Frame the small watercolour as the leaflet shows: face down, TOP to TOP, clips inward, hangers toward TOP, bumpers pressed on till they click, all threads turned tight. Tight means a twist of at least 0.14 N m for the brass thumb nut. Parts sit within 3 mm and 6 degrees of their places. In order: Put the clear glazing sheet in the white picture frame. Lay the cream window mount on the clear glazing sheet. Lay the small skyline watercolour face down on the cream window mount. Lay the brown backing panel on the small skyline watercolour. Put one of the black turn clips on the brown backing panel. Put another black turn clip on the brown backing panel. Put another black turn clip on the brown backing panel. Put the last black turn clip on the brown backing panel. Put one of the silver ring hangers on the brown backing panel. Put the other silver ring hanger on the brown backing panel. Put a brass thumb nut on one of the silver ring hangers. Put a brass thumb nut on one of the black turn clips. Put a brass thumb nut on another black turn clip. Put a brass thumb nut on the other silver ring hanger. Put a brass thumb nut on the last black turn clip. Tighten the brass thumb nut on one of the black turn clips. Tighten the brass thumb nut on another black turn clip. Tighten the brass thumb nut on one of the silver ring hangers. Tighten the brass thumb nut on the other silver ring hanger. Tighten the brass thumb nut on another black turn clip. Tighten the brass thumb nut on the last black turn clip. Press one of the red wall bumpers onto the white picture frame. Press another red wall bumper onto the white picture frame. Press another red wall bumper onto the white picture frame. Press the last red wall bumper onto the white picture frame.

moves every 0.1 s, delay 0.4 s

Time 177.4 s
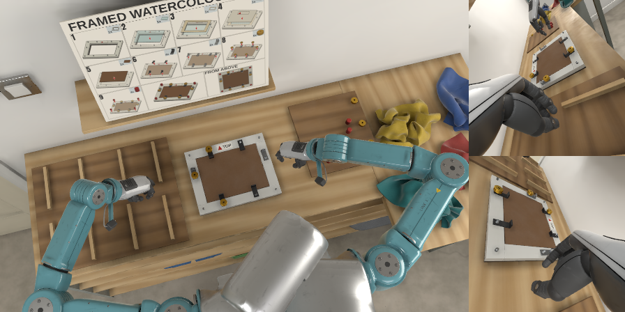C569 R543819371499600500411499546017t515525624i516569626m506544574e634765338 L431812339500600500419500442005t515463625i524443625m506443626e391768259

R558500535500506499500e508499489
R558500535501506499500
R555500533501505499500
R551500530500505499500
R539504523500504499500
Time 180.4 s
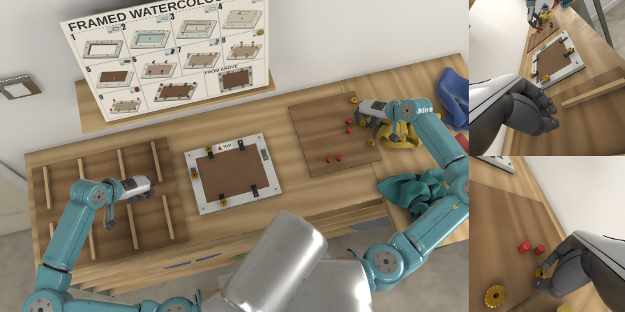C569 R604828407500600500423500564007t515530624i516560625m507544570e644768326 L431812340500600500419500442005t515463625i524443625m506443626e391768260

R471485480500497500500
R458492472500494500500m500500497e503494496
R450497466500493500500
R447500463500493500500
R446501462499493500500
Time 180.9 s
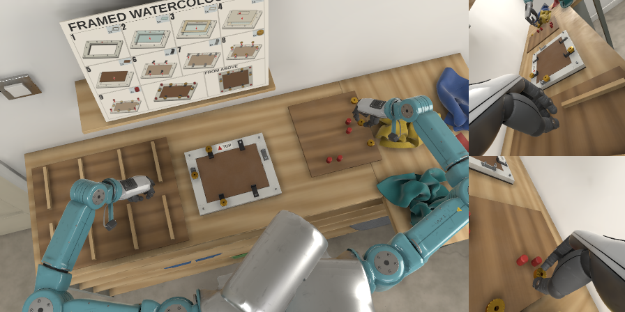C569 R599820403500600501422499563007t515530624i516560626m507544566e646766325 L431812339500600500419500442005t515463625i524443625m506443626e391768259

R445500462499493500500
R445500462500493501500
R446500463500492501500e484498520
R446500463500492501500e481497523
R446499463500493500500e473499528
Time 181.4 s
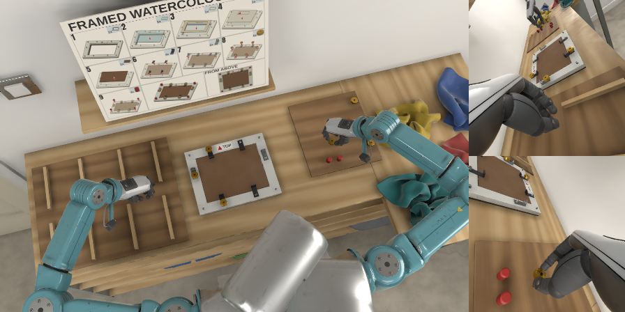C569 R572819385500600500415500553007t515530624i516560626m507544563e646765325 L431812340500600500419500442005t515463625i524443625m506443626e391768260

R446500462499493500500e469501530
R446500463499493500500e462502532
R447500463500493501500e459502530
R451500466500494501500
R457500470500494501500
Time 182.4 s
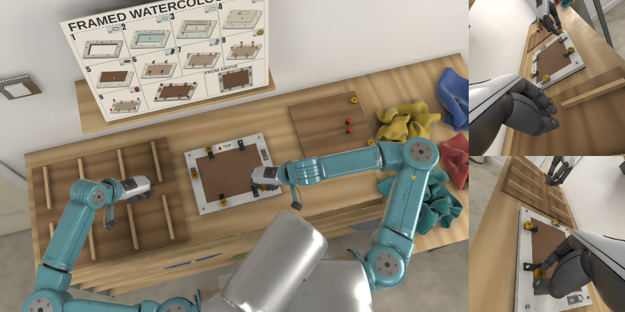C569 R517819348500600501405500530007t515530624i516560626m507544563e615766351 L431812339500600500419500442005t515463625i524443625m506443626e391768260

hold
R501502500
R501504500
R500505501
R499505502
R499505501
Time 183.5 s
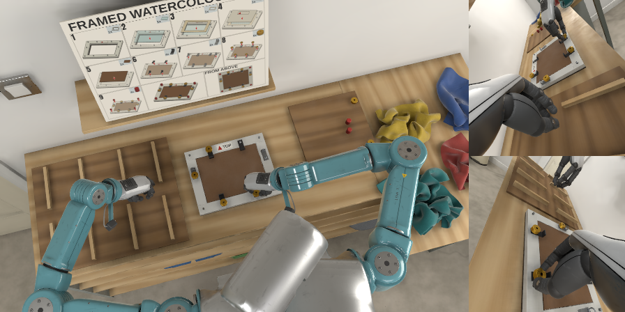C569 R514823346500600501404500529007t515530624i516560626m507544563e609769353 L431812339500600500419500442005t515463625i524443625m506443626e391768259

Rt501508498i501492497m500501499
Rt500503499i500497499m500501500
Rt500499500i500501500m500499500
Rt500499500i500501500m500499501
Rt500498500i500502500
Rt500498500i500502500
Rt500495500i500507500m500500501
Ri500507500m500499505
Rt499498500i499505500m500500504
Rt499501500m500500506
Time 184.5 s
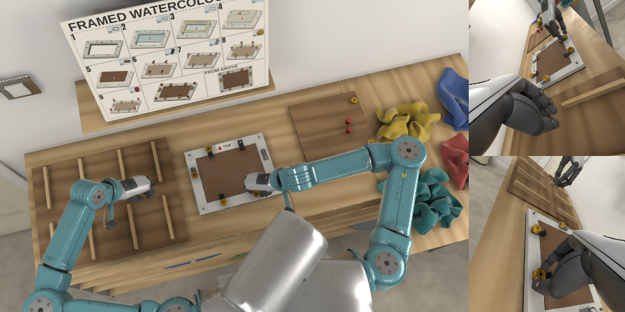C569 R514824346500600501404500529011t516527624i516562626m507544564e609770353 L431812340500600500419500442005t515463625i524443625m506443626e391768259

Rm499500506
Rt500501500
hold
R500497500m500501502
R501493501
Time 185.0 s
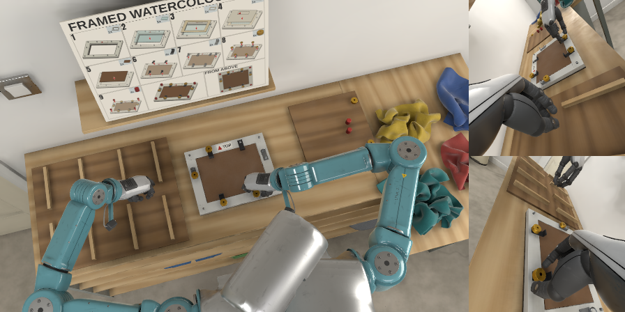C569 R514824346500600501404500529017t515524624i515569626m507543570e609770353 L431812340500600500419500442005t515463625i524443625m506443626e391768259

R507488507500501500500
R516487515500502500500
R528491527500504500500e530489487
R539497538500505500500e538492481
R545500545499506500500e538495478
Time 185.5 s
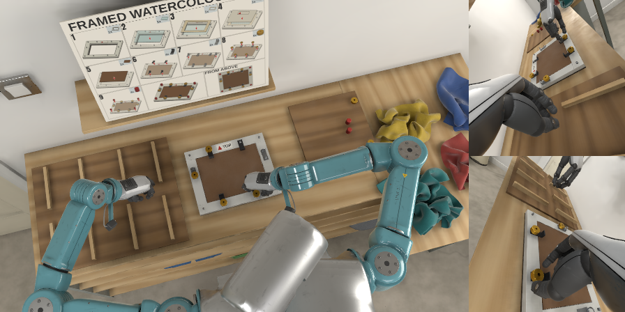C569 R515822346500600501404500529017t515524624i515569626m506544574e610769353 L431812340500600500419500442005t515463625i524443625m506443626e391768259

R548500547499507500500
R549499547500507500500
R549500547500507500500
R548501547500507499500
R548501547500507499500
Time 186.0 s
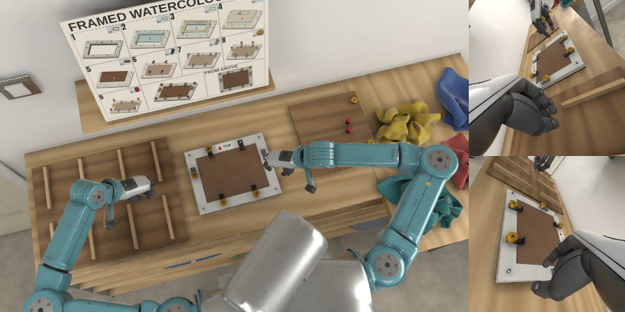C569 R533819364500600500407500537017t515524624i515569626m506544574e625765345 L431812340500600500419500442005t515463625i524443625m506443626e391768259

R549500547501506499500e508499492
R549500547501506500500e504498496
R549500547500507500500
R548501547500507499500
R548501547500507499500
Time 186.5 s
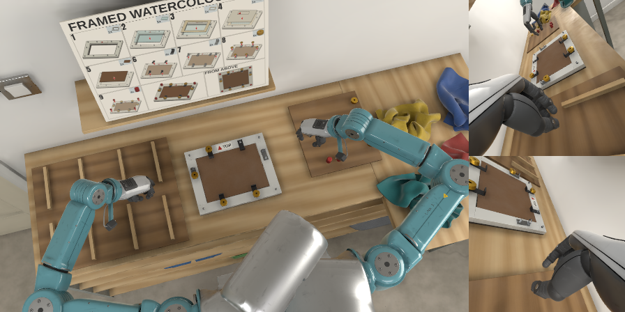C569 R559819389500600499412500548017t515524624i515569626m506544574e637765336 L431812340500600500419500442005t515463625i524443625m506443626e391768259

R548500547501507499500
R544500543501506500500
R538501538501505499500
R525507525500504499500
R513512513
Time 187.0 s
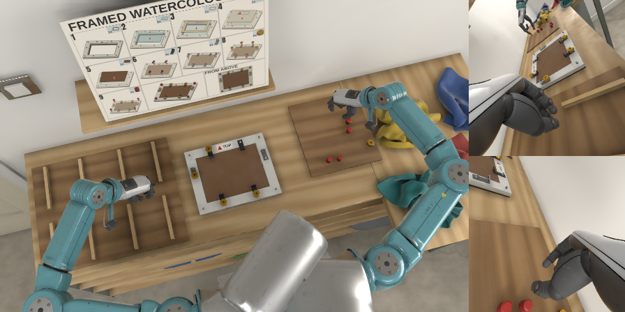C569 R585819414500600499419500559017t515524624i515569626m506544574e636766337 L431812339500600500419500442005t515463625i524443625m506443626e391768259

R505509505
hold
hold
hold
R499506501
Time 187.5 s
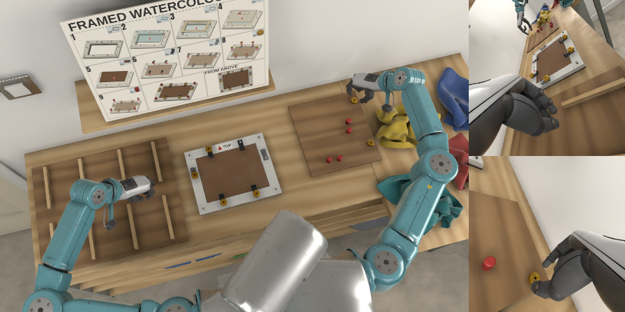C569 R599822427499600499423500564017t515524624i515569626m506544574e626769344 L431812340500600500419500442005t515463625i524443625m506443626e391768260

R499512501
R499514500501500500500e500502500
R500511500t500503500i500496500
R500506500t500505500i500493500
hold
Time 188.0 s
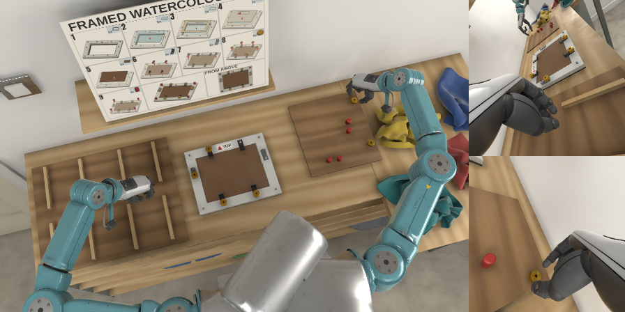C569 R599824428500600500423500564017t515524624i515569626m506544574e626770344 L431812339500600500419500442005t515463625i524443625m506443626e391768260

Rt500504500i500493500
Rt500504500i501493500
Rt500501500i500497499
Rt501505499i501494498m500500499
Rt501509497i501491496m500500497
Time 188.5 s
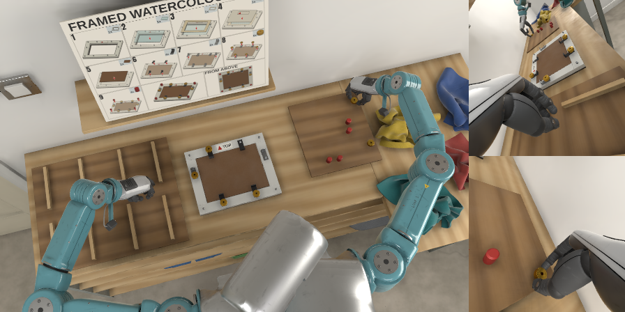C569 R599828428500600501423500564010t515529624i515563626m506544574e625771345 L431812340500600500419500442005t515463625i524443625m506443626e391768259

Rt501511497i502490497
Rt501512497i502489497m500500497
R500498500m500500497
R499488499m500500497
R495477496m500500497
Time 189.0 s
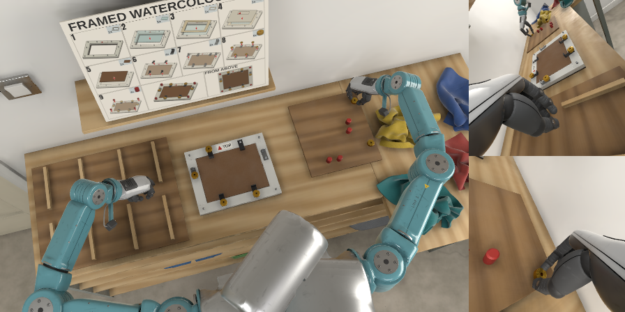C569 R599828428500600501423500564008t515529624i516560625m506544573e625771345 L431812340500600500419500442005t515463625i524443625m506443626e391768259

R484477489500498500500
R472485480500496500500m500500497
R459493472500494500500
R451498467499492500500t502511497m500500497
R447499464499492500500e505495496
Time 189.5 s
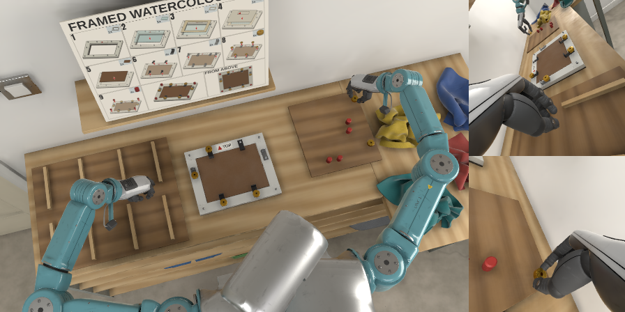C569 R597822427500600501423500564008t515530624i516560626m506544568e627769344 L431812340500600500419500442005t515463625i524443625m506443626e391768260

R446500463500492500500m500500497e501494500
R446500463500491500500e497496503
R446500463499491501500e493498506
R446500464499492501500e489498509
R446500464500492500500e484498512
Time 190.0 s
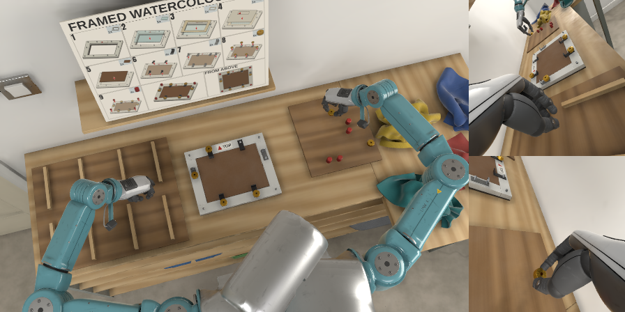C569 R574819411501600500416500554008t515530624i516560626m506545565e632766340 L431812340500600500419500442005t515463625i524443625m506443626e391768259

R447500463500491500500e480498514
R448500464500491501500e477498515
R452501467500493501500
R458501471499494500500
R470504479499495500500
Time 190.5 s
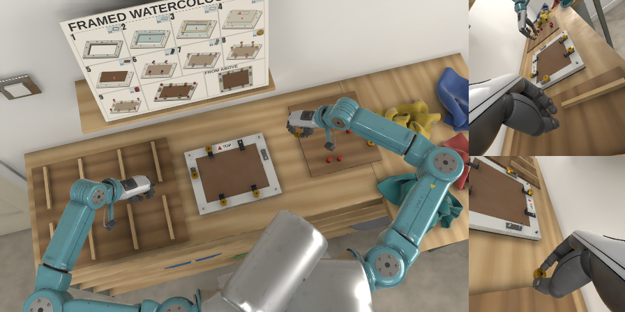C569 R545819392501600501408501540008t515530624i516560626m506545563e628764343 L431812340500600500419500442005t515463625i524443625m506443626e391768260

R482506488
R492505495500499501500
R498502498
hold
hold
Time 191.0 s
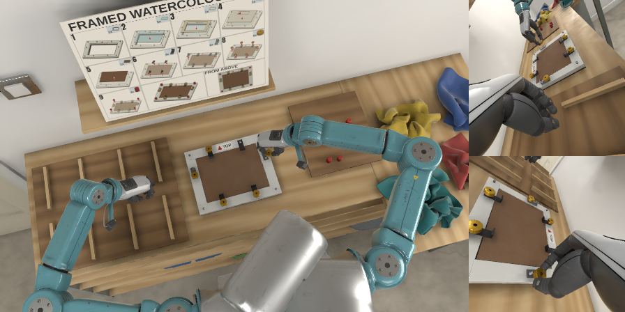C569 R524820377501600500404501530007t515530624i516560626m506545563e616764350 L431812339500600500419500442005t515463625i524443625m506443626e391768260

R500501500
R500503501
R500504502
R499504502
R499505501
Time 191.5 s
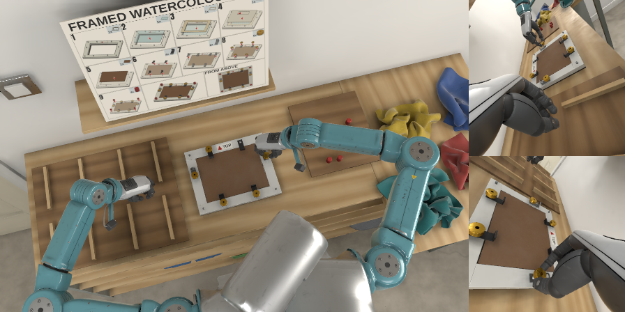C569 R523821376500600500404500529007t515530624i516560626m506545563e615765351 L431812340500600500419500442005t515463625i524443625m506443626e391768260

R500505500
hold
hold
hold
Rt502508498i501492498
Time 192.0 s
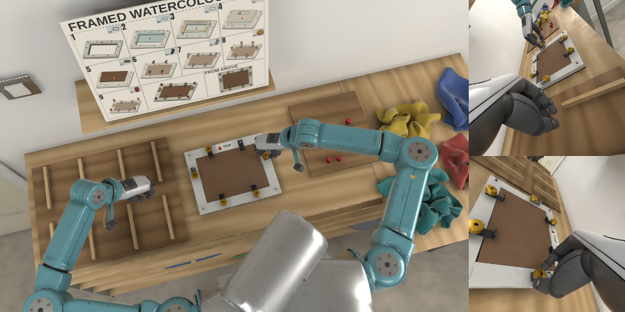C569 R522823377500600500404500529008t515530624i516560626m506545563e614766351 L431812339500600500419500442005t515463625i524443625m506443626e391768260

Rt500503499i500497499
R500500500t500499500i500501500
Rt500499500i500501500
Rt500498500i500502500
Rt500498500i500502500
Rt500495500i500507500m500500502
Ri500507500m500497504
Rt500498500m500499507
Rm500500506
Rt500501500i499500500m500501506
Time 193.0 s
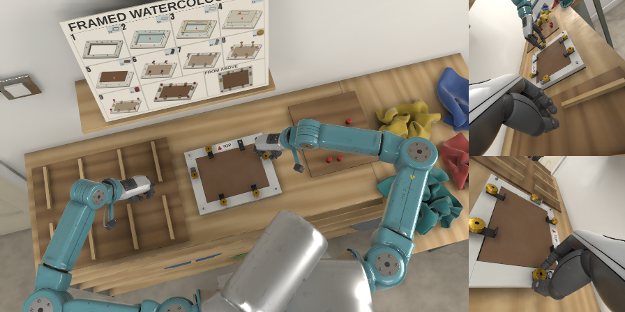C569 R522824377500600500404500529012t515526624i516563626m506545563e615766351 L431812340500600500419500442005t515463625i524443625m506443626e391768259

Ri499500499m500500502
R500499500m500500502
R500496500m500500502
R501493500
R509489501
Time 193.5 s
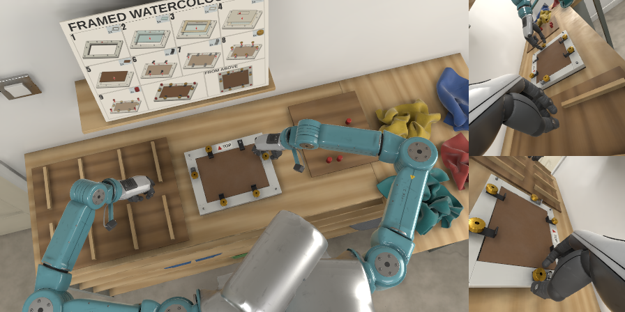C569 R522824377500600500404500529018t515524624i515570626m506543572e615766351 L431812340500600500419500442005t515463625i524443625m506443626e391768260

R520487503500502500500e517491492
R538490506500505500500e529492484
R553496508500507500500e540497475
R562499509500508500500e543500469
R564500510500509499500
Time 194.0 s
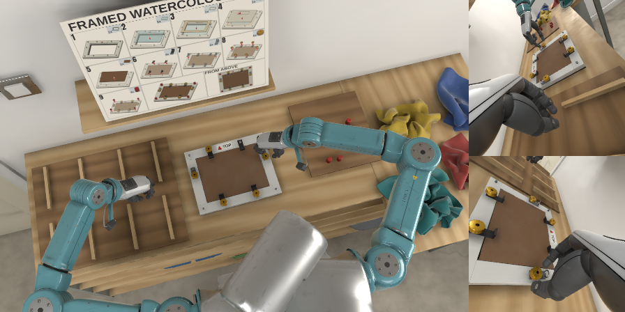C569 R525820377500600500404500529017t515524624i515570625m506543574e616765350 L431812340500600500419500442005t515463625i524443625m506443626e391768259

R565500510500509499500
R566500510500508500500
R566500510499508500500
R566500510499509499500
R566500510500509499500
